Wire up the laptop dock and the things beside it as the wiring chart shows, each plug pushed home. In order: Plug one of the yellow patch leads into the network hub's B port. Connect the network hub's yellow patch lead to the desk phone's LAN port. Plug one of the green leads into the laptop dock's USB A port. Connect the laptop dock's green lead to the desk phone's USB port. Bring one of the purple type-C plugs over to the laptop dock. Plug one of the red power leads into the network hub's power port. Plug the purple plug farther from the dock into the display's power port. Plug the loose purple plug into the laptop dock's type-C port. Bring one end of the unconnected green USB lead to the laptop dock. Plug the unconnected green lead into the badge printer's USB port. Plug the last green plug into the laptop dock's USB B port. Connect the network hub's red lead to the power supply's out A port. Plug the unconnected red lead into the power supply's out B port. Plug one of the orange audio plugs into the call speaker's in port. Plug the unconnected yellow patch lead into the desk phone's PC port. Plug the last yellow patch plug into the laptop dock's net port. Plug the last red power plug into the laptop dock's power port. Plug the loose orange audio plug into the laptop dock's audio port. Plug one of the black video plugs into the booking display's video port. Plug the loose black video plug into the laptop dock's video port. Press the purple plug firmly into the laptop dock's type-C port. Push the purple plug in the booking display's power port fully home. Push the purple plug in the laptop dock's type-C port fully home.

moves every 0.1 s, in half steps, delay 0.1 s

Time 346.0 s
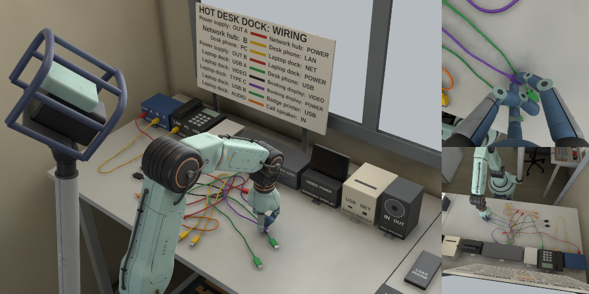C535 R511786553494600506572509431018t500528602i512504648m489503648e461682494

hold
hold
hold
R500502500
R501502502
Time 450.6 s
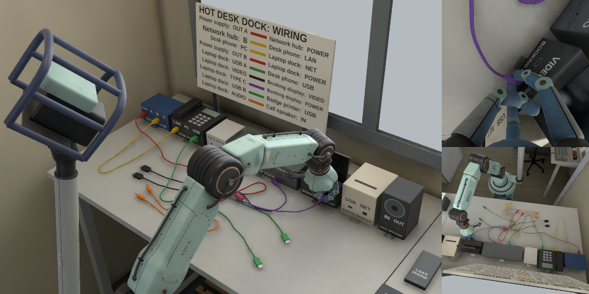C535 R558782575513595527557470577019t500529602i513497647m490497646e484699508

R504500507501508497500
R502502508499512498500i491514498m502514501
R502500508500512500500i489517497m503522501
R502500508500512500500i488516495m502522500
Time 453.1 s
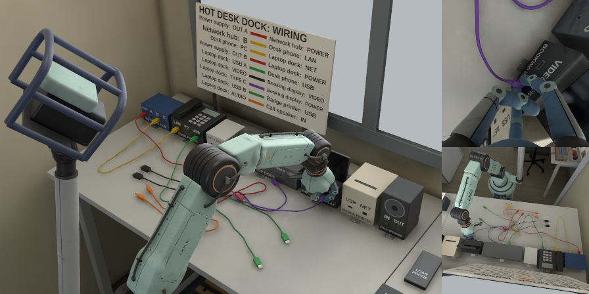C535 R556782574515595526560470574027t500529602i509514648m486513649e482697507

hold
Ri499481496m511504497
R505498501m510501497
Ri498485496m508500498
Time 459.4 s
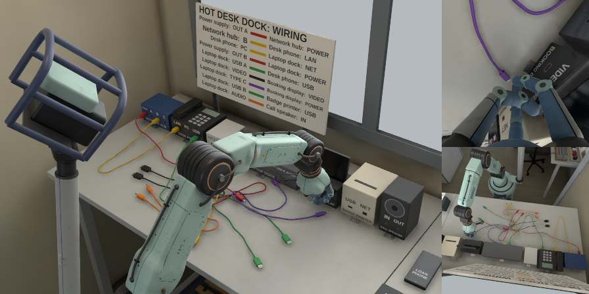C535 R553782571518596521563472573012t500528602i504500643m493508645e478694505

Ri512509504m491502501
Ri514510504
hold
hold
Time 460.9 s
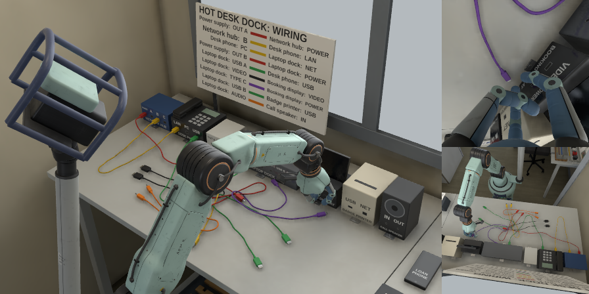C535 R553781569518596520565473571028t500528602i516510647m484510647e478694505

R502486492484562521500
R504490495484568523500
R504492495486560524500
R503492494491542517500
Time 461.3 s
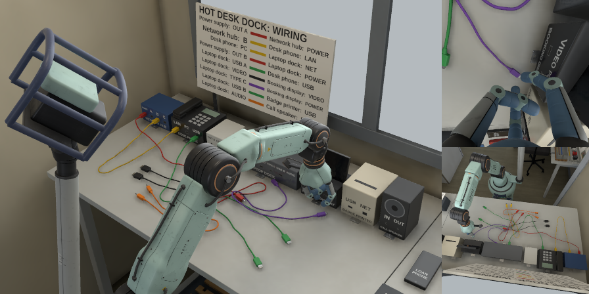C535 R553778567508600504592491539028t500529602i516510647m484510647e482698509

R503494494496524509500
R501494497499510505500
R502498499
R500500500500500500500
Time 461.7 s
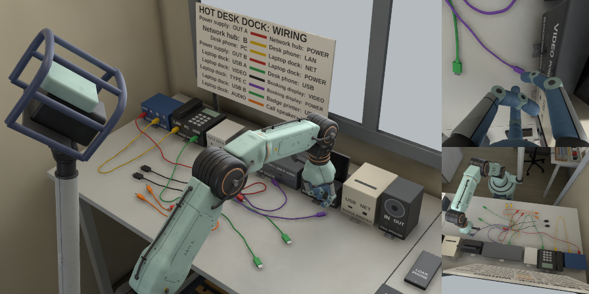C535 R553776566501600500597499524028t500528602i516510647m484510647e486703511

hold
hold
hold
R500502500
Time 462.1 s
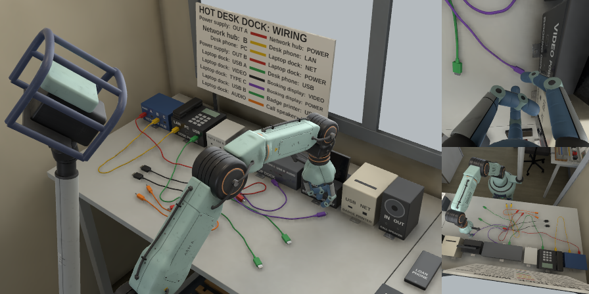C535 R553776566501600500597499524028t500528602i516510647m484510647e486703511

R500504500
R500508500
R500510500500502500500
R498512501
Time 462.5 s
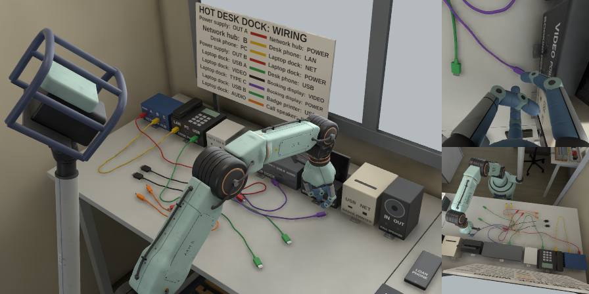C535 R553777566501600500597499523028t500529602i516510647m484510647e486703511

R498512501
R500510500
R501510502
R500510500
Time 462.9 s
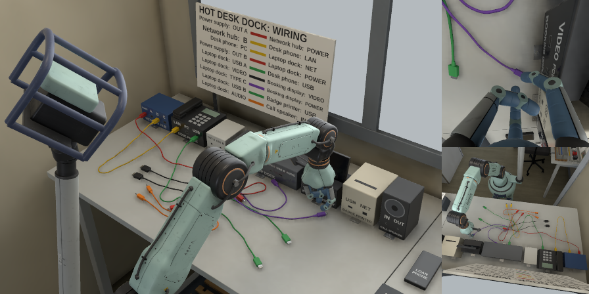C535 R553780566501600500597499523028t500528602i516510647m484510647e486703511

R498510501
R498510501
R500510500
R500510500
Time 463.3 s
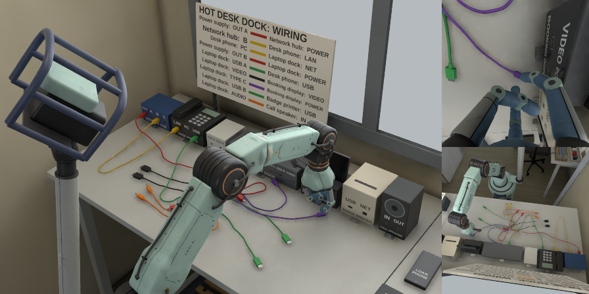C535 R553782566501600500597499523028t500529602i516510647m484510647e486704512

R500510500
R498510501500502500500
R498512501
R500512500
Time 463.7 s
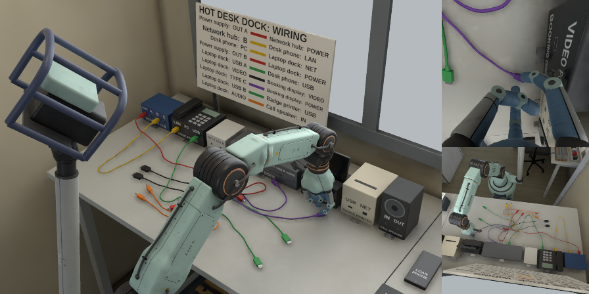C535 R553784566501600500598499522028t500528602i516510647m484510647e486704512

R500510500
R500510500
R498510501
R500508500
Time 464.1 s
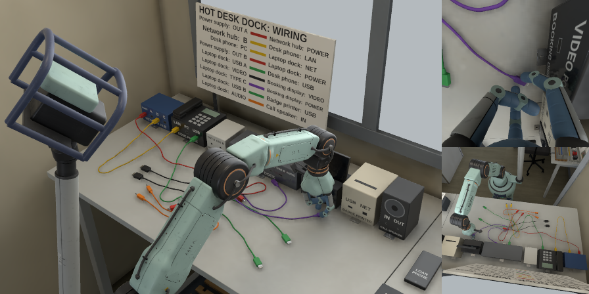C535 R553787566501600500598499522028t500529602i516510647m484510647e487704512

R500508500
R500508500
R500508500
R500508500
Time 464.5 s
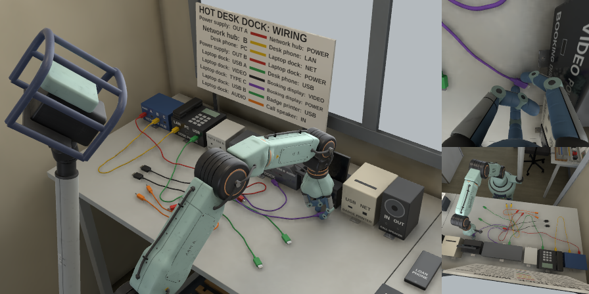C535 R552789566501600500598499522028t500528602i516510647m484510647e487705512

R500510500
R500500500m499501500
Rm498501500
hold
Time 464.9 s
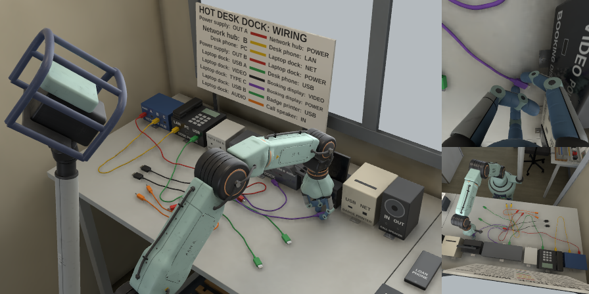C535 R553789566501600500598499522028t500528602i516510646m484510647e487705512

Rm499500500
hold
Rm501500500
hold
R500498500
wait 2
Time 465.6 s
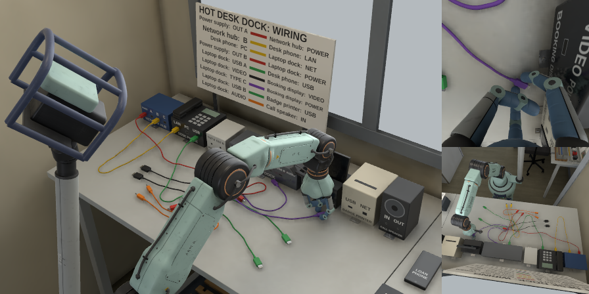C535 R553789566501600500598499522028t500528602i516510646m483510646e487705512

hold
Ri492495500m508495500
hold
hold
Ri493497499m508496499
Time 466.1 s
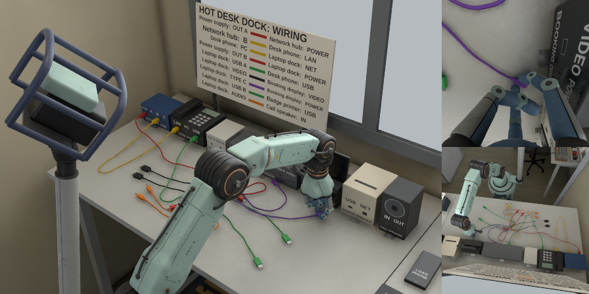C535 R553789566501600500598499522022t500529602i513507647m487507647e487705512

Ri489496497m511495497
Ri486496495m515495495
Ri483496493m517495493
Ri480497490m520496490
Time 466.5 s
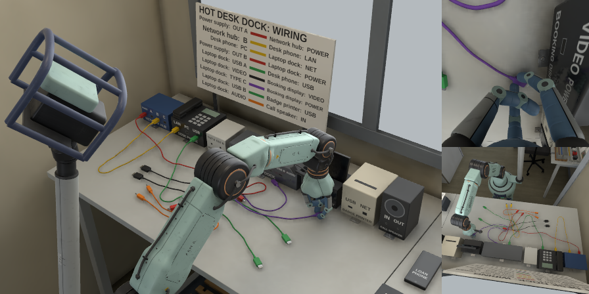C535 R553788566502600500598498522020t500528602i512504649m488504649e487705512

Ri478497488m521497488
hold
hold
hold
R499496498
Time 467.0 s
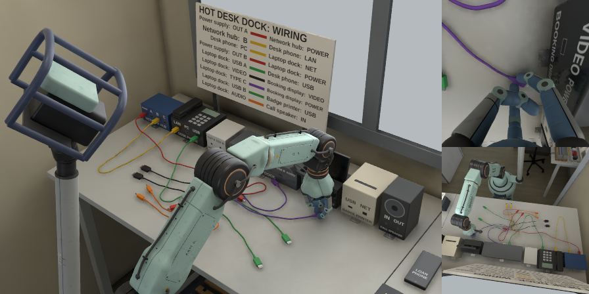C535 R553788566501600500598499522019t500528602i511504648m488504648e487705512

R496488493
R489480481502504499500
R483480471500510500500
R477484465500524500500
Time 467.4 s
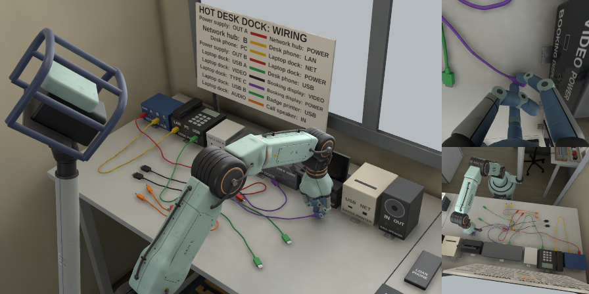C535 R551786563502600501598498520019t500529602i511504648m488504648e485702511

R477492465500538500500
R476496467500548500500
R477500469499552503500i504501501m497501501
R479500473499550503500
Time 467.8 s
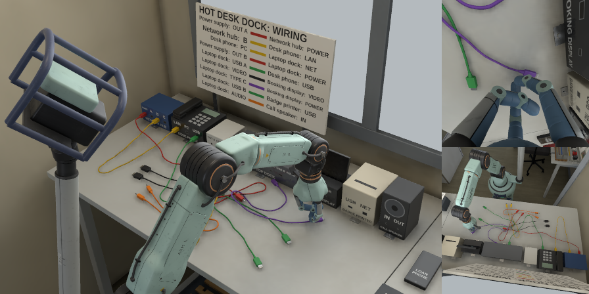C535 R546784556502600500599498489011t500528602i505504645m494504645e480695505

R488498484500532500500i503501501
hold
hold
R505490504500494500500
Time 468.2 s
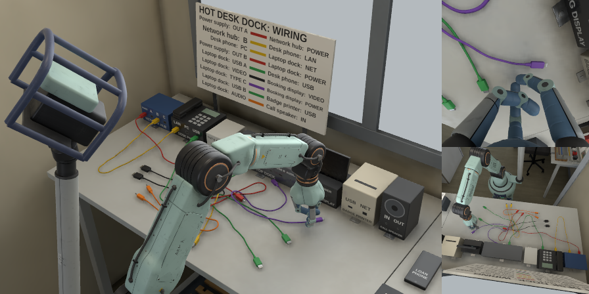C535 R543784553502600500595499470016t500528602i508505646m492505646e477693503

R511476507500488500500
R522470515500472500500
R532474523500456500500
R536494526497454499500
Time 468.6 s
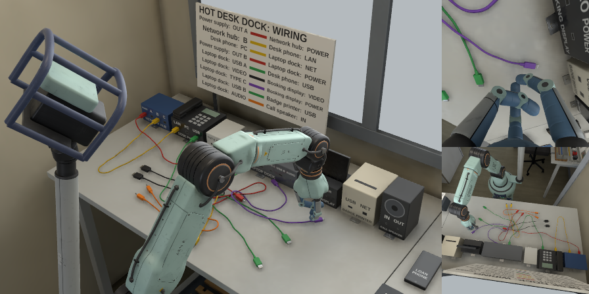C535 R547779555502600501599499486016t500529602i508505646m492505646e479694504

R533514525497462499500
R521522516500476500500
R508520507
R501512502
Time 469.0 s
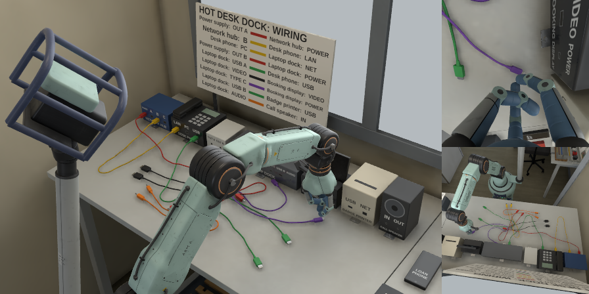C535 R553781559501600500599499510016t500528602i508505646m492505646e484700508

hold
R500500500
hold
Ri508505500m492505500
hold
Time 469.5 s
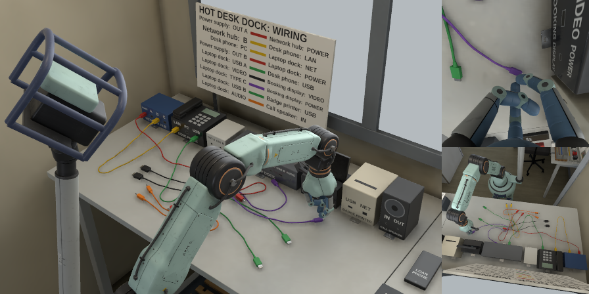C535 R553782560502600500600498510016t500529602i509505646m491505646e485700508

hold
hold
hold
hold
hold
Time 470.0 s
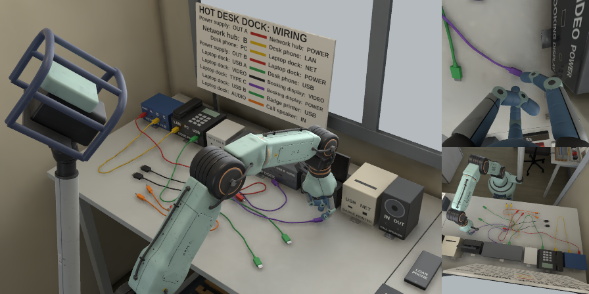C535 R553782560502600500600498510028t500528602i516509646m484510646e485700508

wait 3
R498502501500498500500
R496504500500496500500
R494506501500496500500
R494508501500496500500
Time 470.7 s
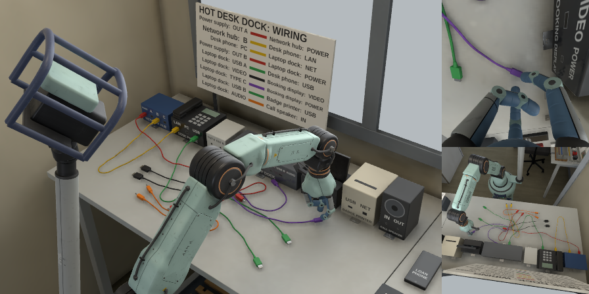C535 R552783560502600500599498512028t500529602i516509646m484510646e484700508

R494508501500496500500
R494508501500496500500
R494508501500496500500
R494508501500496500500
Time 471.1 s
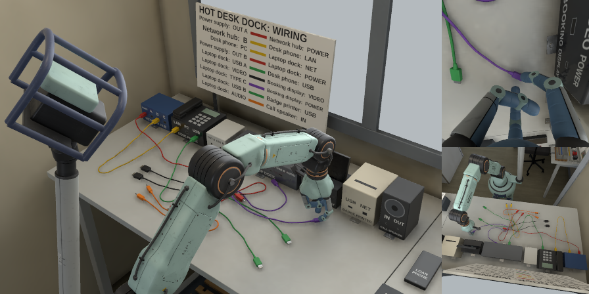C535 R551785560502600500599498515028t500529602i516509646m484510646e484700508

R494506501500496500500
R494506501500496500500
R497508502
R498510501
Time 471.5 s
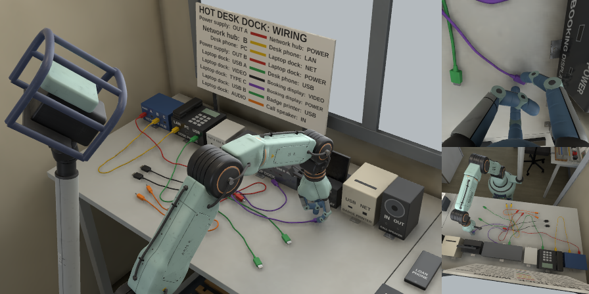C535 R550786560502600500598498518028t500528602i516509646m484510646e483699508

R500510500
R500508500
R500508500
R500508500
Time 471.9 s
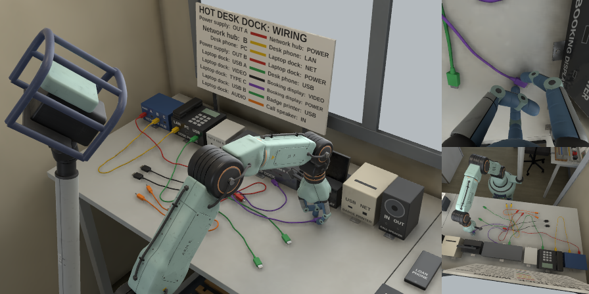C535 R550788560502600500598498518028t500529602i516509646m484510646e484700509

R500510500
R500510500
R500500500i500501501m500500501
Ri501501502m500501502
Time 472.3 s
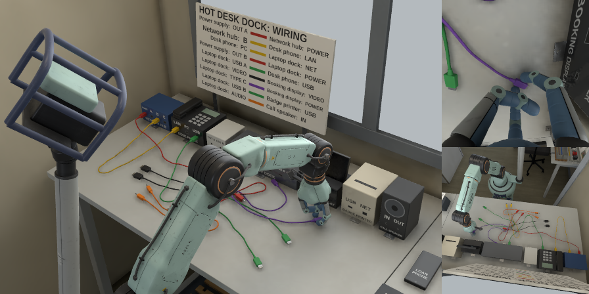C535 R550789560502600500598498518028t500528602i516509646m484509646e484700509

hold
hold
Rm499501500
Ri501501500m498501500
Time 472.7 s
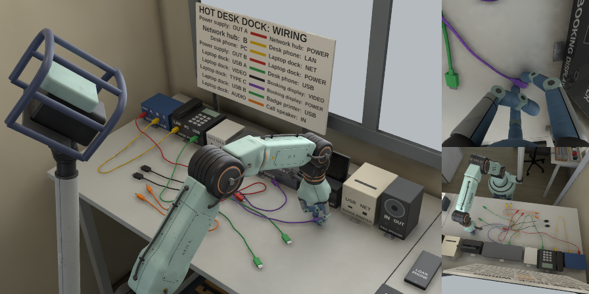C535 R550789560502600500598498518028t500528602i516510647m484509647e484700509

R500502500m498501499
R499500498i501501499
R501498497
Rm500499500
R500500500i500499500m501499500
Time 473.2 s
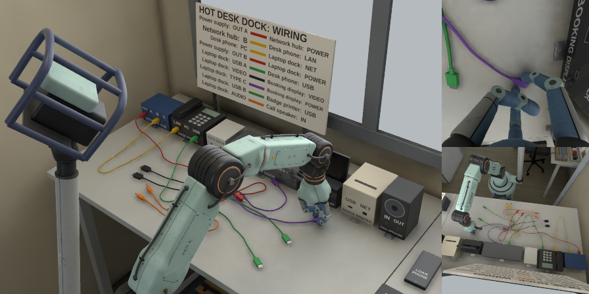C535 R550789560502600500598498518030t500529602i517510646m482510646e484700509

hold
hold
Ri493496500m505497500
hold
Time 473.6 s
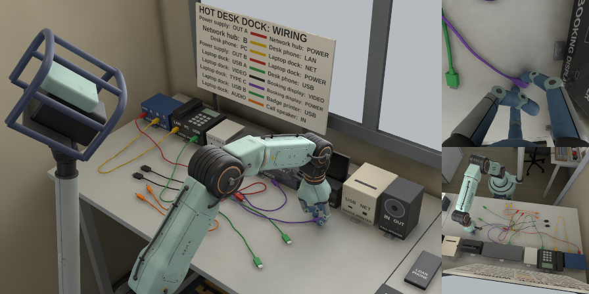C535 R550789560502600500598498518028t500528602i517509646m483509646e484700509

hold
Ri496498500m503499500
Ri495498499m505499500
Ri493498498m507498499
Ri491498497m509498498
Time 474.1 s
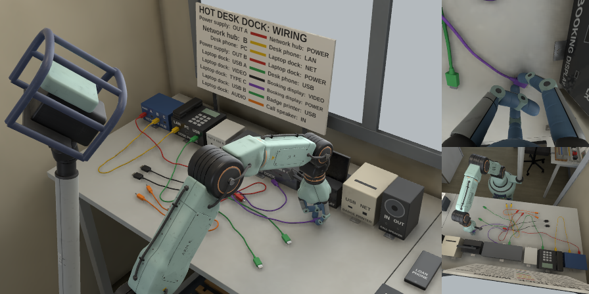C535 R550789560502600500598498518022t500528602i512506647m486507647e484700509

Ri490498497m510498497
Ri489498495m510499495
Ri488498494m511499493
hold
hold
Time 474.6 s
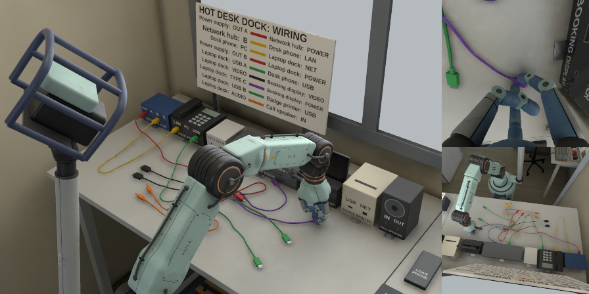C535 R550788560502600500598498518021t500529602i511506647m487507647e484700509

R499494498
R496486493
R487482482500508500500
R479484473500518500500
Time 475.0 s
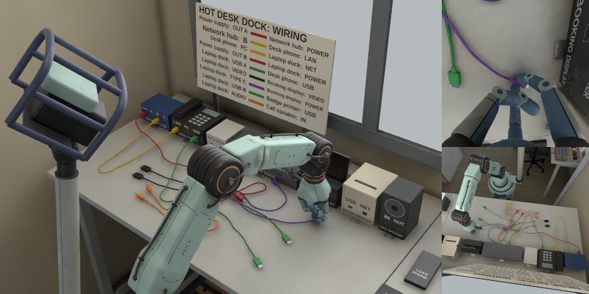C535 R549787560502600500598498518020t500528602i511505647m487507646e483699508

R477488469500532500500
R477494469499546503500
R478496474499554503500
R479498475500556500500
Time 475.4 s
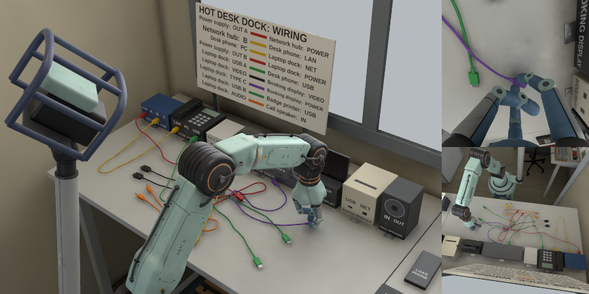C535 R544785553501600500600499494020t500529602i511505647m487507646e478694504

R480498477500554500500
R479500480501554502500
R479500480501556502500
R478498478499556503500
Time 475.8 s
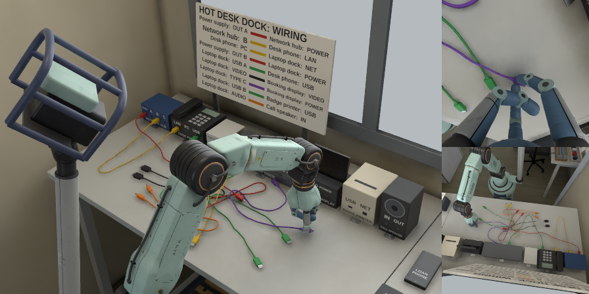C535 R540785548501600500588499453018t500528602i509505646m489507645e474690500

R476498475498554501500
R472502472500548500500
R471502473500532500500
R471504473500516500500
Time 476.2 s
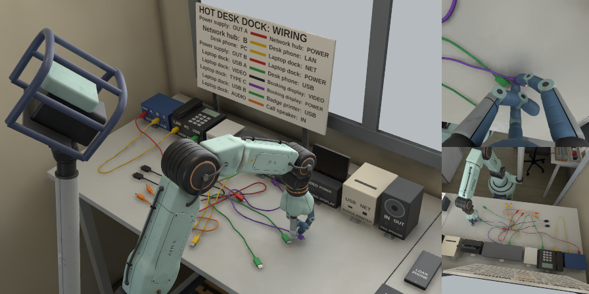C535 R534785543500600500563500422019t500529602i510505647m489507645e470686497

R480506482500506500500
R489506490
hold
hold
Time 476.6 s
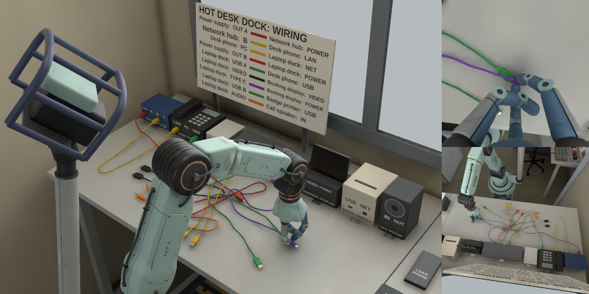C535 R529786539500600500556500417018t500528602i510505647m489507645e466684494

R500502500
hold
hold
hold
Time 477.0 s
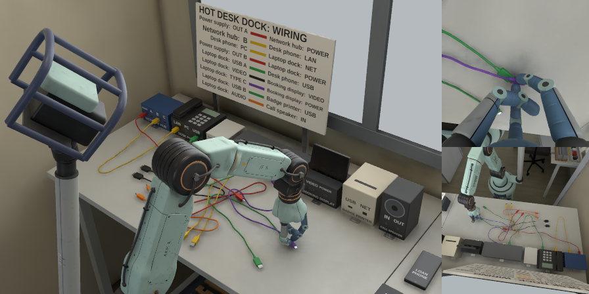C535 R529786538500600500557500418019t500529602i510505646m489507645e466684494

hold
hold
R500502500
R500504500
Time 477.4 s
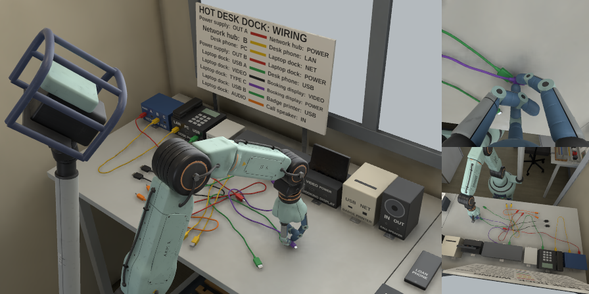C535 R529786538500600500557500418019t500529602i510504646m489507645e466684494

hold
hold
hold
Ri510506500m490506499
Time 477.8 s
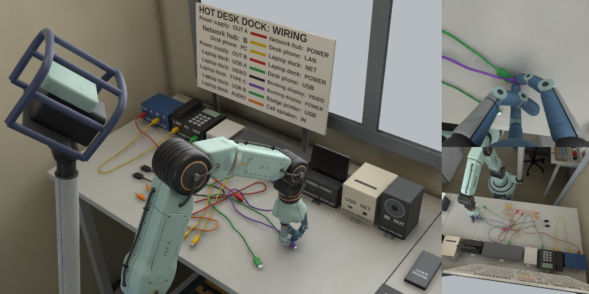C535 R529786538500600500557500418018t500528602i510504646m489507645e466684494

Ri511506499m489506498
Ri511506498m489506497
Ri505503500m496501501
Ri499500501m501498503
